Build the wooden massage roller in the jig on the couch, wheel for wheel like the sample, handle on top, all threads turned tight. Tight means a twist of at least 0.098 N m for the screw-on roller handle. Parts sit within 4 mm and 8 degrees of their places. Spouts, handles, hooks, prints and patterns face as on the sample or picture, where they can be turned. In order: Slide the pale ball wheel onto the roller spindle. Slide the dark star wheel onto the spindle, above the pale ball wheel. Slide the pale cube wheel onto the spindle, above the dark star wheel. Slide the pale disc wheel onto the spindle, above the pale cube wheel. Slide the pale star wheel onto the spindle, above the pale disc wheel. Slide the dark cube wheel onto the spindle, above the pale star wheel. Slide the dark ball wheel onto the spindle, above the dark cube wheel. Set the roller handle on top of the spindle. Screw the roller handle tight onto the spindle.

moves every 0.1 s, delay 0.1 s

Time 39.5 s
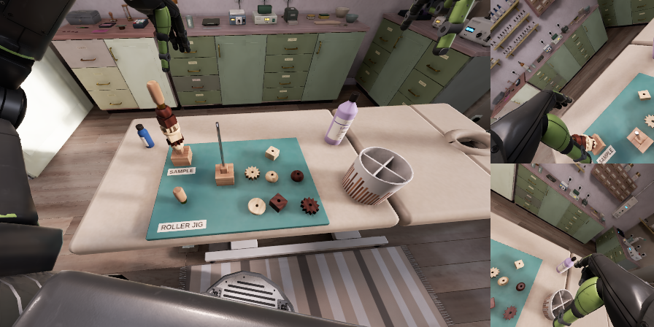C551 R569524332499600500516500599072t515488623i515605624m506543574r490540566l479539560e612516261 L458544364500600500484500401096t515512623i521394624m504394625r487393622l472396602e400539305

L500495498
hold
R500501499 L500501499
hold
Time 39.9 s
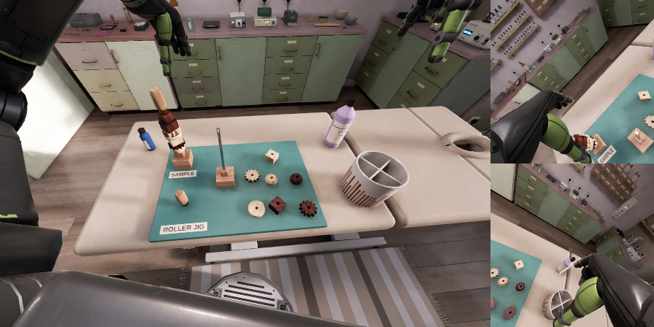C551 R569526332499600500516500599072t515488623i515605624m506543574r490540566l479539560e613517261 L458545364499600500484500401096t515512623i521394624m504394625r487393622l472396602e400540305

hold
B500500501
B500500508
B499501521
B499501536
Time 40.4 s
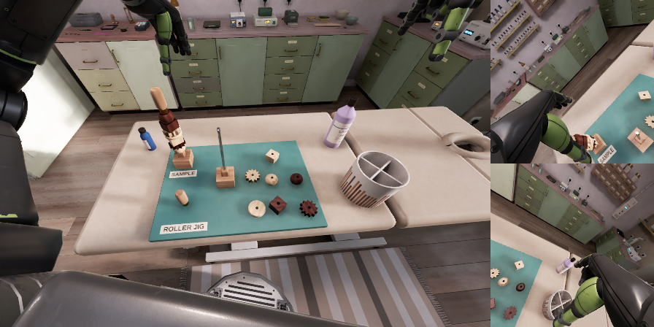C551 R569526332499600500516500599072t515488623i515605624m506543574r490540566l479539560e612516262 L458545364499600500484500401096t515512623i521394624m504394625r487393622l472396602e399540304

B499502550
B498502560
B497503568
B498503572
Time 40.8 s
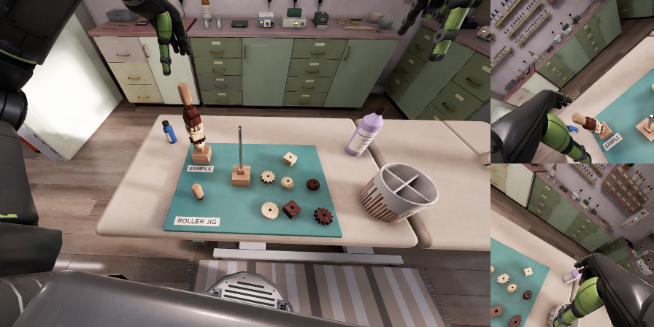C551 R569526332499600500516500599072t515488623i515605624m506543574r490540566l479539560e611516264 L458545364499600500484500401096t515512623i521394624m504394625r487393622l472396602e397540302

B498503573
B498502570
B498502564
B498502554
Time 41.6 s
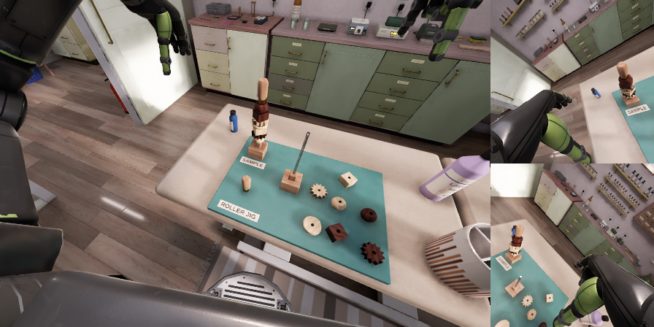C551 R569525332500600500516500599072t515488623i515605624m506543574r490540566l479539560e613516261 L458545364500600500484500401096t515512623i521394624m504394625r487393622l472396602e400540305

hold
hold
hold
hold
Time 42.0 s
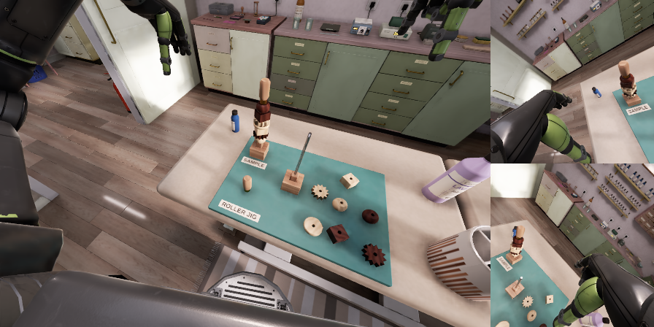C551 R569526332499600500516500599072t515488623i515605624m506543574r490540566l479539560e612516261 L458545364499600500484500401096t515512623i521394624m504394625r487393622l472396602e400540305

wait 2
L500501499
hold
Rt500503501i500497501
R500504498t500512501i500489501
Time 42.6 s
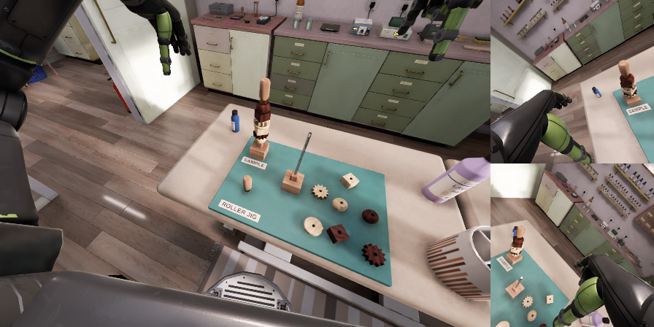C551 R569526332499600500516500599071t515488623i515605624m506543574r490540566l479539560e613516261 L458545364500600500484500401096t515512623i521394624m504394625r487393622l472396602e400540305

R501508497i500489501
R504520496501501502500t500513500i500487500
R506533495501502504500t500510500i500494500
R509544494501503504500t500506500i500494500
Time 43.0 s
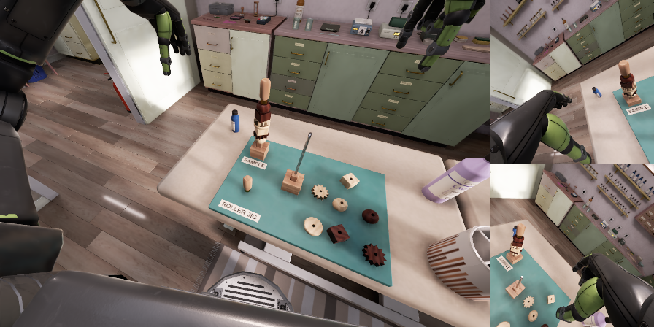C551 R570534331497600501518500598048t515504624i516590625m506543574r490540566l479539560e617521259 L458545364500600500484500401096t515512623i521394624m504394625r487393622l472396602e400540305

R510550493502503505500t500507500i500493500r500500499
R510553492502503505500t500502500i500497500
R509554492501504505500
R509554493501504505500t500499500e514522480
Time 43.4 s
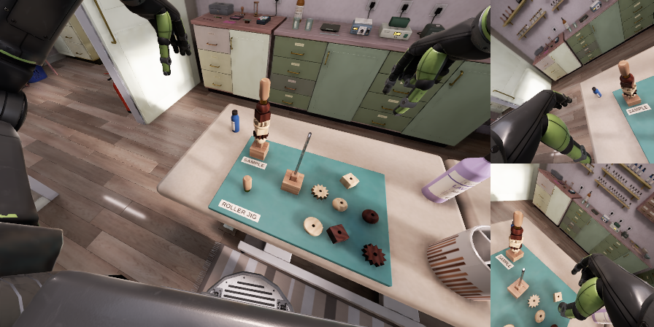C551 R574556328490599503523499597041t515509624i516585625m506543574r490540566l479539559e625534252 L458545364500600500484500401096t515512623i521394624m504394625r487393622l472396602e400540305

R509553493502503505500
R509553493502503505500
R509554493501503505500
R510554493501503505500
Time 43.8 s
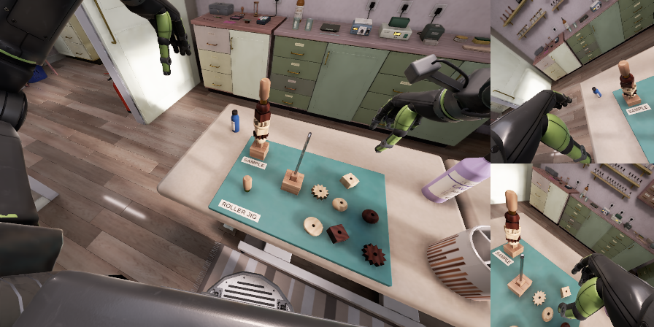C551 R578578326483598506528499596042t515508624i516586625m506543574r490540566l479539559e630545243 L458545364500600500484500401096t515512623i521394624m504394625r487393622l472396602e400540305

R510554493502503505500
R509553493502504505500
R508553492502504505500
R508554493502503505500
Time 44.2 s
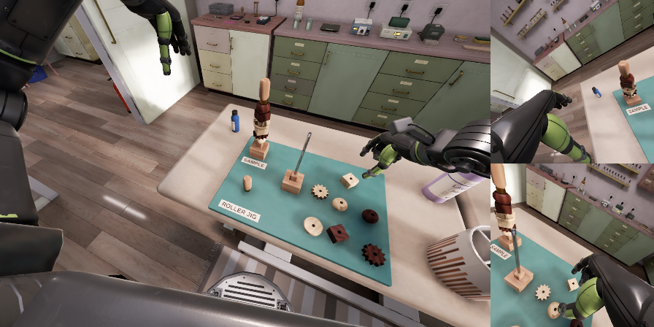C551 R582601324476597509533499595042t515508624i516586625m506543574r490540566l479539559e632553235 L458545364499600500484500401096t515512623i521394624m504394625r487393622l472396602e400540305

R509554493502503505500
R509553493501504505500
R508553493501504505500
R505547495502503504500e500506502
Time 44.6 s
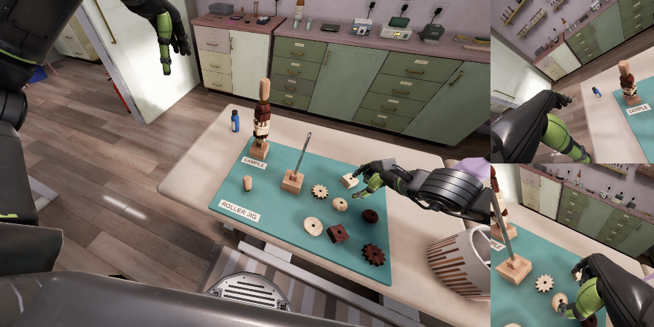C551 R585624321469594512537500593042t515508624i516586625m506543574r490540566l479539559e633559232 L458545364499600500484500401096t515512623i521394624m504394625r487393622l472396602e400540305

R503538497502502503500
R501526499501501502500
R500519498500501501500
R499510499
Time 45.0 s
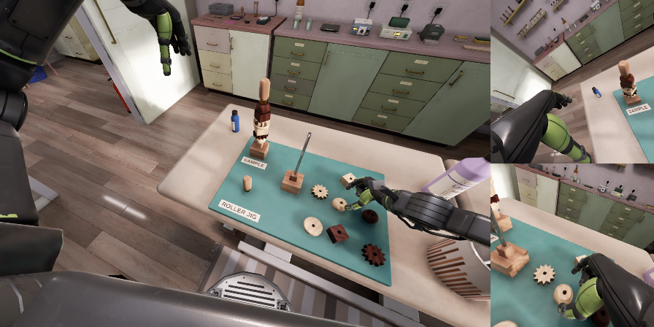C551 R586637320466593514539500592042t515508624i516586625m506543574r490540566l479539559e632561234 L458545364499600500484500401096t515512623i521394624m504394625r487393622l472396602e400540305

R500505500501501500500
hold
R499501499
hold
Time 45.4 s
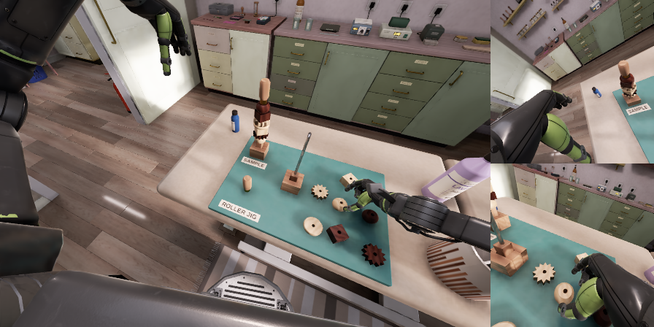C551 R586638321466593515540500592042t515508624i516586625m506543574r490540566l479539559e632562234 L458545364499600500484500401096t515512623i521394624m504394625r487393622l472396602e400540305

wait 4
R499501499
hold
hold
R499503499
R499507499
R499515500
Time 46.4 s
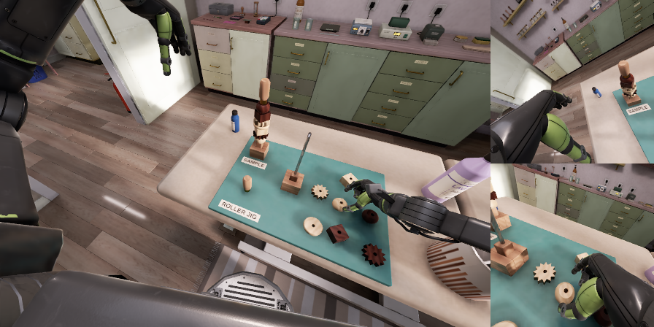C551 R586639321466593515540499592042t515508624i516586625m506543574r490540566l479539559e632562235 L458545364499600500484500401096t515512623i521394624m504394625r487393622l472396602e400540305

R499521500499500501500
R499523500
R499520500500500500500
R499514499
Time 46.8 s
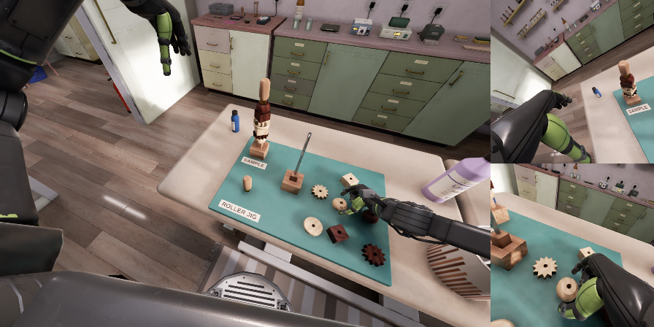C551 R586648321465593514540501592042t515508624i516586625m506543574r490540566l479539559e631566238 L458545364499600500484500401096t515512623i521394624m504394625r487393622l472396602e400540305

R500508499
hold
hold
Rt500505500i500494500
R499501499
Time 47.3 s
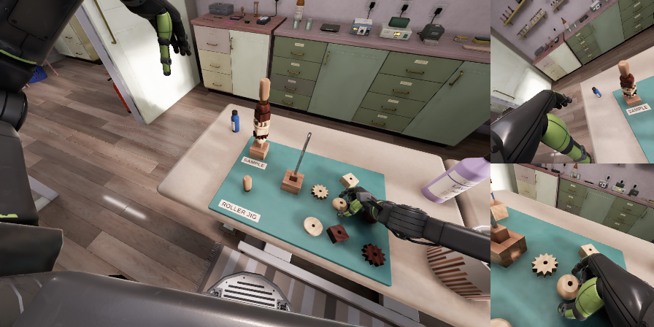C551 R586649321465593515540500592042t515508624i516586625m506543574r490540566l479539559e631567239 L458545364499600500484500401096t515512623i521394624m504394625r487393622l472396602e400540305

hold
Rt500503500i500495500
Rt500503500i500495500
Rt500503500
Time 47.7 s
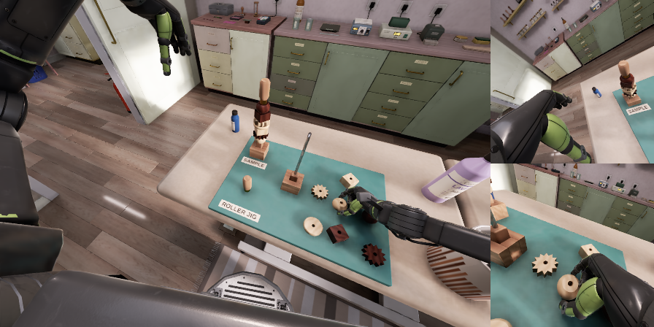C551 R586649321465593515540500592033t515513624i516578625m506543574r490540566l479539559e631567239 L458545364499600500484500401096t515512623i521394624m504394625r487393622l472396602e400540305

Rt500504500i500496500
Rt500501500i500499500
Rt500508499i500492499m500500499r500500499l500500499
Rt501516498i501484497m500500497r500500497l500500497
Rt501521496i502479495
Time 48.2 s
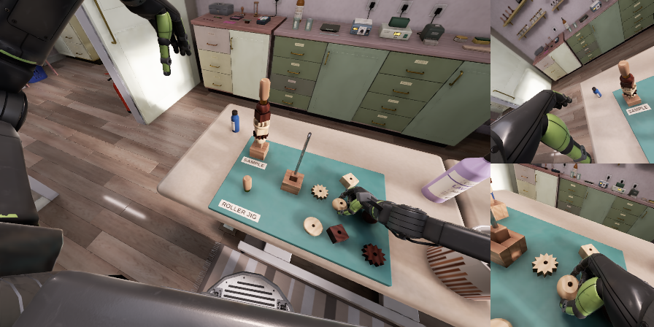C551 R586649321465593515540500592028t515516624i515575625m506543573r490540565l479539558e631567239 L458545364499600500484500401096t515512623i521394624m504394625r487393622l472396602e400540305

Rm500500497r500500497l501500497
Rt502523495i503478495m500500497r500500497l501501498
Rm500500497l501501498
Rm500500497r500500497l500500498
R499500499t501522496m500500497l500500498
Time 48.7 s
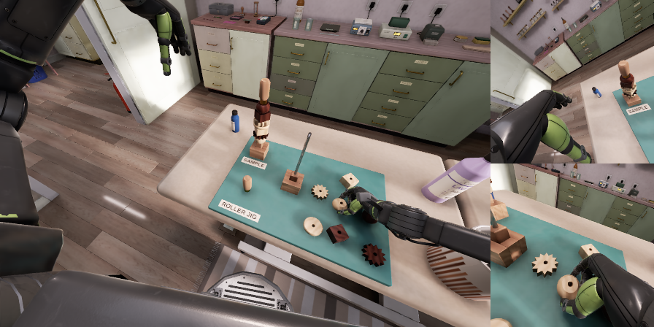C551 R586649321465593515540500592027t515517624i516575625m506544568r490540561l479540555e631567239 L458545364499600500484500401096t515512623i521394624m504394625r487393622l472396602e400540305

R499497499m500500497r500501497l500500498
R500491500
R499477500m500500497r500501498l500501498
R497463501
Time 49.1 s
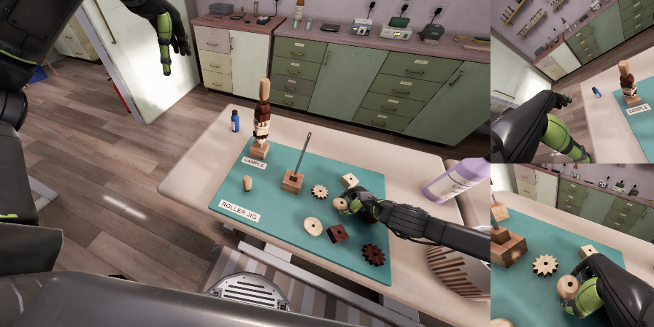C551 R586646321465593515540501592027t515517624i516574625m506544565r490541558l479540552e631565237 L458545364499600500484500401096t515512623i521394624m504394625r487393622l472396602e400540305

R493454503
R488450506m500501499r499501499l500501499
R482449510e501483506
R478452513
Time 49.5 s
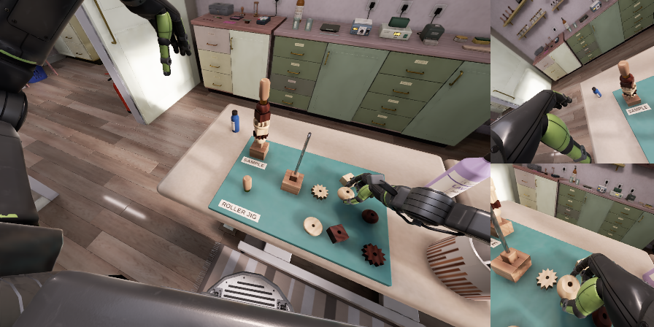C551 R582626323465593515540500592028t515517624i516574625m506544563r490541556l478542551e632558236 L458545364499600500484500401096t515512623i521394624m504394625r487393622l472396602e400540305

R475453515t502522496r500502499
R474454515
R474454515
R474454514
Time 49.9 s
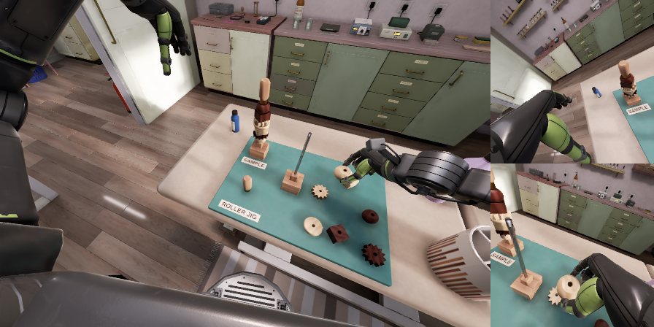C551 R572606329465593515540501592028t515517624i516574625m506545563r490543556l478542551e630553245 L458545364499600500484500401096t515512623i521394624m504394625r487393622l472396602e400540305

R475453515
R475455514
R478461512e487478525
R482468510e488480520
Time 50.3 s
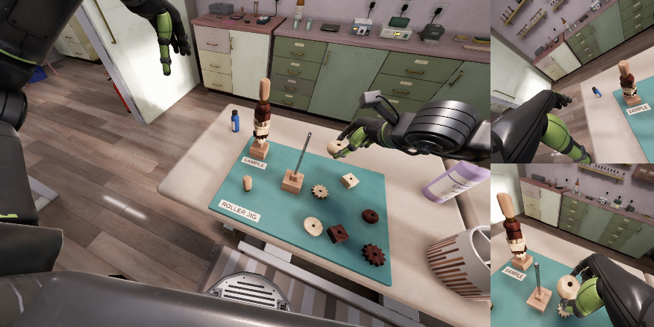C551 R561586336465593514540501592028t515517624i516574625m506545563r490543555l478542551e626545256 L458545364499600500484500401096t515512623i521394624m504394625r487393622l472396602e400540305

R488478507e491484513
R492487504
R496493501
R499497500
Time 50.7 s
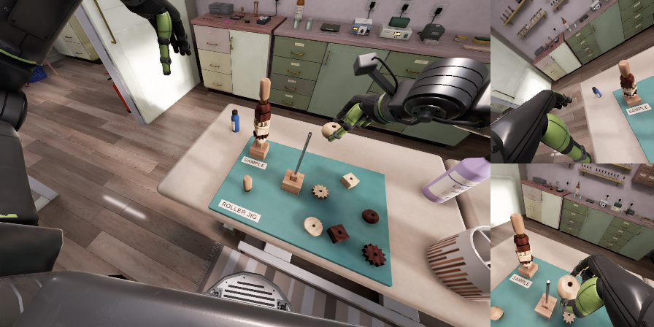C551 R557577339465593514540501592028t515517624i516574625m506545563r490543555l478542551e623540260 L458545364500600500484500401096t515512623i521394624m504394625r487393622l472396602e400540305

hold
hold
hold
R497501500
R492501503
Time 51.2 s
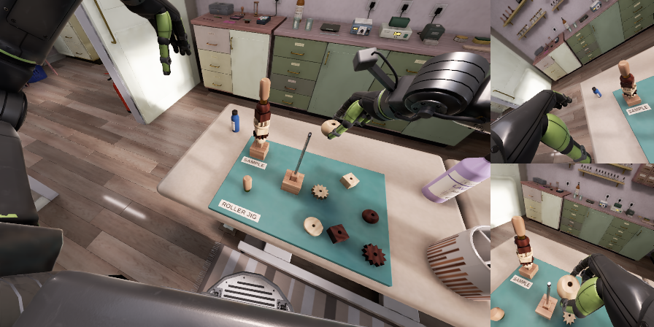C551 R557576339465593515540500592028t515517624i516574625m506545563r490543555l478542551e623540261 L458545364500600500484500401096t515512623i521394624m504394625r487393622l472396602e400540305

R483502507t503522496
R476504510
R478505509
R485506506
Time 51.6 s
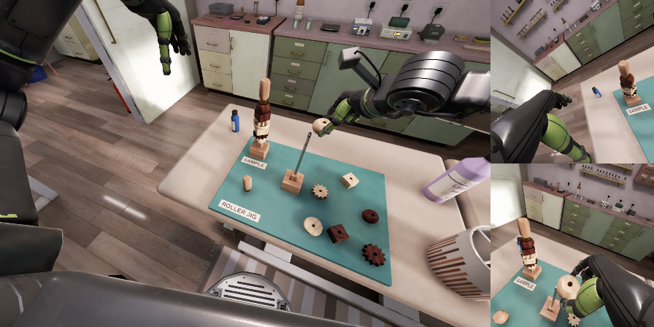C551 R549578343465593514540501592028t516517625i516574625m506545563r490543555l478542551e618539269 L458545364499600500484500401096t515512623i521394624m504394625r487393622l472396602e400540305

R493507502
R499509499
R501511498
R501514499
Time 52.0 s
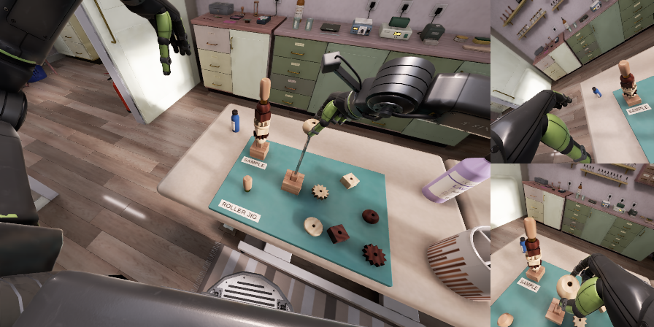C551 R546581344465593515540500592028t516517625i516574625m506545563r490543555l478542551e617540271 L458545364500600500484500401096t515512623i521394624m504394625r487393622l472396602e400540305

R500524499
R500535499
R500544499
R501547499e499518504
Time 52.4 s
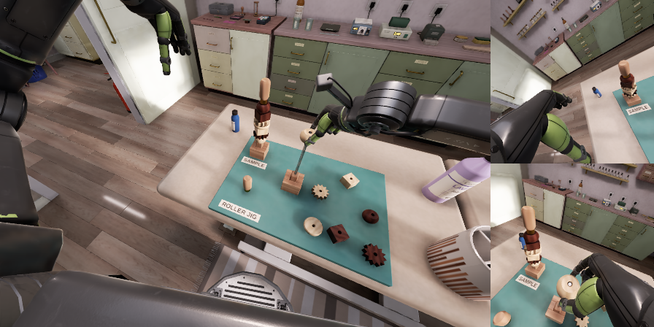C551 R546592344465593515540500592028t516517625i516574625m506545563r490543555l478542551e617547272 L458545364500600500484500401096t515512623i521394624m504394625r487393622l472396602e400540305

R500549499e499519504
R500549499e498521505
R500549499e496522505
R500546499
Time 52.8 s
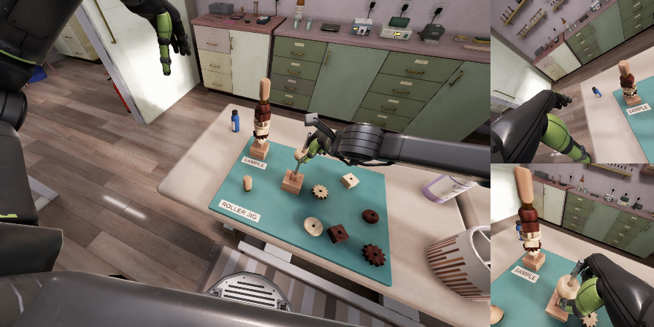C551 R546613344465593514540501592028t516517625i516574625m506545563r490543555l478542551e616557274 L458545364500600500484500401096t515512623i521394624m504394625r487393622l472396602e400540305

R500539499t501522495
R500528499
R500518499
R500510499t500517497i501483497
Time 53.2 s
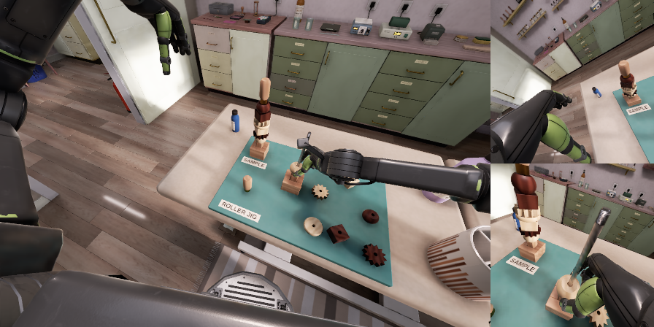C551 R546628344466593514540501592028t516517624i516574625m506545563r490543555l478542551e615563274 L458545364500600500484500401096t515512623i521394624m504394625r487393622l472396602e400539305

Rt500506499i500494499
R500501499t500499500i500501500
Rt501497500i501503500
Rt501495500i501505500
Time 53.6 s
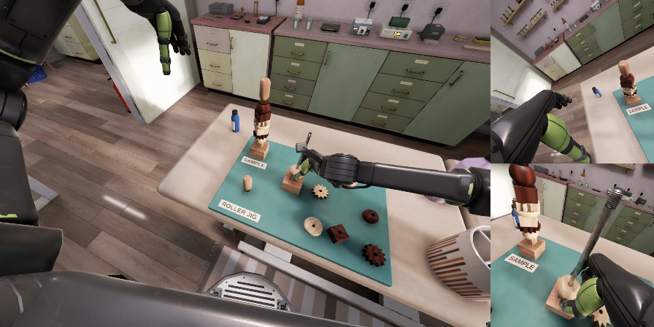C551 R547629344466593515540500592030t516515624i515576625m506545563r490543555l478542551e615564274 L458545364500600500484500401096t515512623i521394624m504394625r487393622l472396602e400540305

Rt500493500i500507500m500499505r500498504l500498504
Rt499496500m500498507l500499503
Ri499503500m500499509r500498507l501498506
Rm500500506r500500504
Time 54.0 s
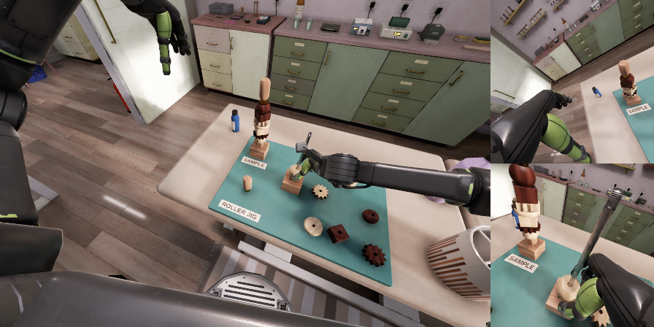C551 R547629344466593515540500592039t516509624i516583625m506543568r490541559l478541554e615564274 L458545364500600500484500401096t515512623i521394624m504394625r487393622l472396602e400540305

Rm500501504r500500502l500500503
Rt500501500r500500502l500500502
Rr500500502
Rm500500501l501499502
Rr500500502
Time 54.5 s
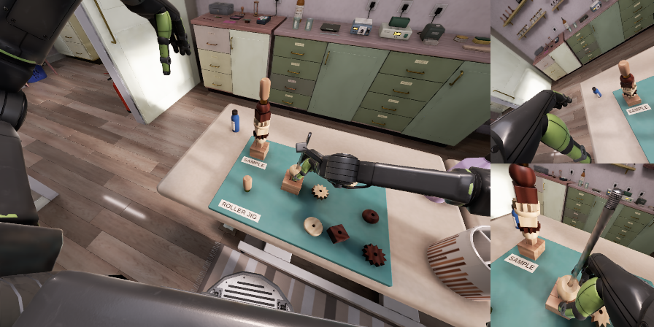C551 R547629344466593515540500592039t515510624i515583625m506544574r490541565l479539559e615564274 L458545364500600500484500401096t515512623i521394624m504394625r487393622l472396602e400540305

hold
R502500498t500496500i500504500r500499501
R505499497r500499501
R514497493
R527494487500499500500
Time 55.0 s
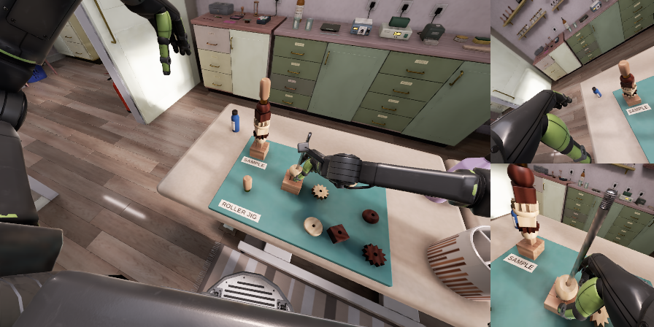C551 R549628343466593515540500592044t515507624i515587625m506544574r490540566l479539559e617563272 L458545364500600500484500401096t515512623i521394624m504394625r487393622l472396602e400540305

R536494479500498500500i500501500
R539495470501498500500
R538499463500498500500
R534503458500498500500
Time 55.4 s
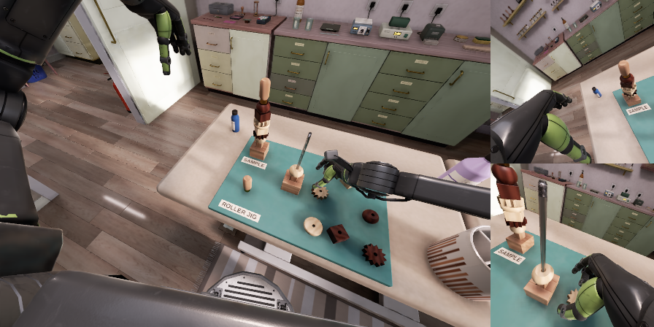C551 R565626331465593514537500593045t516506624i515588625m506544574r490540566l479539559e627560253 L458545364500600500484500401096t515512623i521394624m504394625r487393622l472396602e400540305

R530505455500498500500
R529506454500498500500
R530505454500498500500
R530505454500498500500
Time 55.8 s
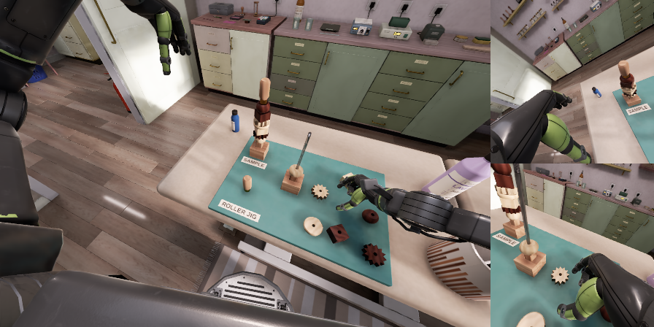C551 R578628312465593513535500594045t516506624i515588625m506544574r490540566l479539559e633559227 L458545364500600500484500401096t515512623i521394624m504394625r487393622l472396602e400540305

R530506454500498499500
R529506455500498499500
R529506455499498500500e486490440
R529507455499498500500
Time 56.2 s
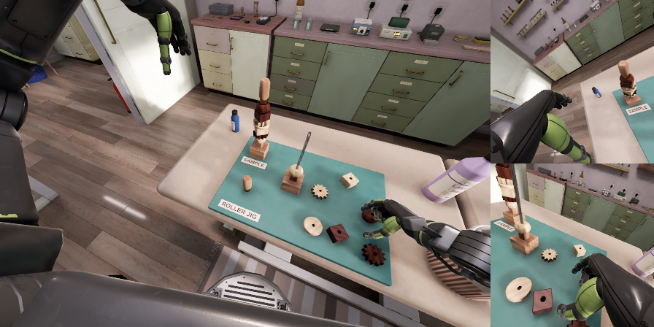C551 R591630293465593512532500595045t515506624i515588625m506544574r490540566l479539559e629555201 L458545364499600500484500401096t515512623i521394624m504394625r487393622l472396602e400540305

R525512462500498500500
R517520473500498500500
R509522485
R503519494500499500500
